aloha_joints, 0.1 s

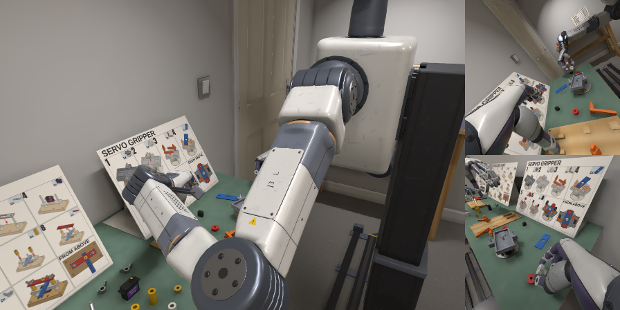R joints -17 17 7 118 62 -77 -12, 351 -162 57, -25 53 -81, 90 43 0, 11, tips 15 28 124, 15 64 125, 7 45 63, -10 43 56, -22 41 51. L joints -7 59 -7 117 107 -53 -63, 402 220 160, 13 -38 -91, -29 87 -40, 96, tips 15 12 123, 21 -106 124, 4 -106 125, -13 -107 122, -28 -104 102. Torso joints 826. Base. Camera -71 757 596, 48 -78 -39, -86 -52 -1
[-0.128, 1.033, -0.116, 2.037, 1.875, -0.932, -1.101, 1.00, 0.015, 0.012, 0.123, 0.021, -0.106, 0.124, 0.004, -0.106, 0.125, -0.013, -0.107, 0.122, -0.028, -0.104, 0.102, -0.298, 0.289, 0.122, 2.060, 1.076, -1.344, -0.214, 0.12, 0.015, 0.028, 0.124, 0.015, 0.064, 0.125, 0.007, 0.045, 0.063, -0.010, 0.043, 0.056, -0.022, 0.041, 0.051, 0.826, 0.000, 0.000, 0.000]

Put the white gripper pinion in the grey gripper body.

[-0.128, 1.033, -0.117, 2.037, 1.874, -0.932, -1.101, 1.00, 0.015, 0.012, 0.123, 0.021, -0.106, 0.124, 0.004, -0.106, 0.125, -0.013, -0.107, 0.122, -0.028, -0.104, 0.102, -0.281, 0.313, 0.071, 2.138, 0.955, -1.350, -0.196, 0.00, 0.016, 0.040, 0.121, 0.017, 0.053, 0.122, 0.007, 0.045, 0.064, -0.010, 0.043, 0.056, -0.022, 0.041, 0.051, 0.826, 0.000, 0.000, 0.000]
